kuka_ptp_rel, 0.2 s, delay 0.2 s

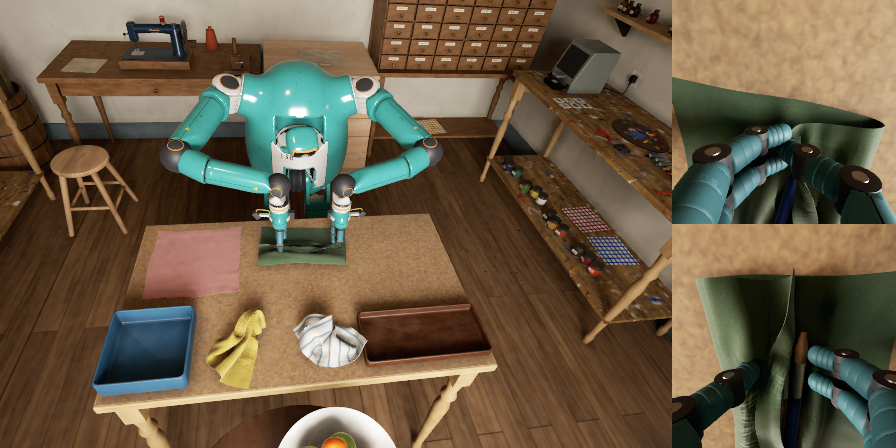R joints 80 43 -78 106 80 -81 -98, 404 -80 46, 0 0 -100, -100 5 0, 38, tips 0 -28 146, 12 27 147, -12 27 147. L joints 76 48 -77 109 -102 80 77, 399 110 35, 0 -2 -100, 100 1 0, 0, tips 0 3 144, 12 -2 146, -12 -3 146. Torso joints 487. Base. Camera 1316 -81 1000, -71 14 -69, 13 99 7

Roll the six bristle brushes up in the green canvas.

R: PTP_REL {A1 0.28, A2 -0.28, A3 0.23, A4 -0.40, A5 0.30, A6 -0.27, A7 0.74}
R: GRIP(53.2)
R: SET_thumb({thumb_x 0.0, thumb_y -3.1, thumb_z 0.0})
R: SET_index({index_x 0.0, index_y 2.9, index_z 0.0})
R: SET_middle({middle_x 0.0, middle_y 2.9, middle_z 0.0})
L: GRIP(0.2)
